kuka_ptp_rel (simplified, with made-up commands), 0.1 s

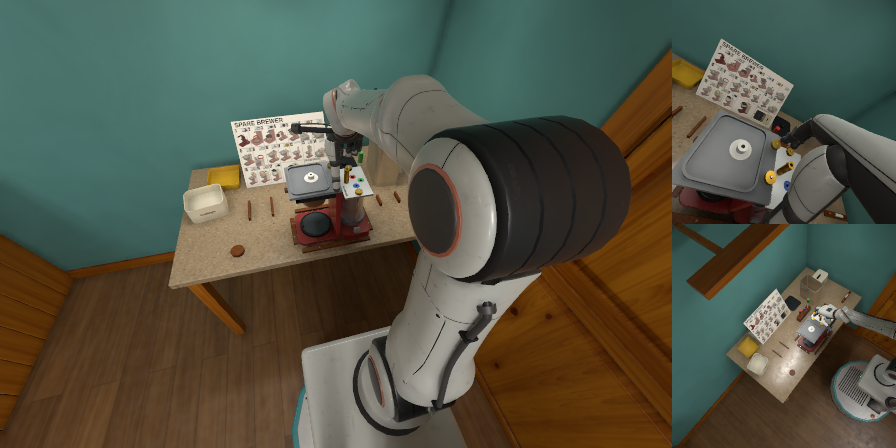R joints 1 2 110 -25 38 13, 639 -18 329, -1 0 -100, 97 -25 -1, 136, tips 22 -16 175, 34 147 178, 9 149 178, -14 57 94, -30 55 85. Torso joints 515. Base. Camera 16 138 827, 62 -15 -77, -24 -97 0

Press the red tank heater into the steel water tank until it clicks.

PTP_REL {A1 0.06, A2 1.06, A3 -1.24, A4 -0.46, A5 0.35, A6 0.53}
GRIP(131.1)
SET_thumb({thumb_x 0.1, thumb_y 6.1, thumb_z 0.5})
SET_index({index_x -0.1, index_y -4.2, index_z 0.1})
SET_middle({middle_x 0.0, middle_y -4.1, middle_z 0.0})
